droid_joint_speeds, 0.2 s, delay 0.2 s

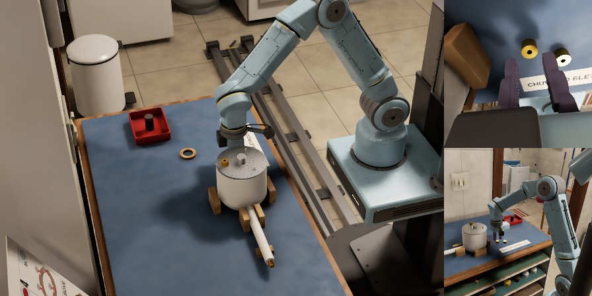R joints 2 25 17 104 -25 61 4, 530 95 929, 0 0 -100, -2 -100 0, 26. Torso joints 427. Camera 911 1550 2172, -18 -76 -62, -97 26 -3

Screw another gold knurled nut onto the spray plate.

[0.03, 0.02, -0.01, 0.04, 0.01, -0.08, -0.01, 0.70, 0.000]
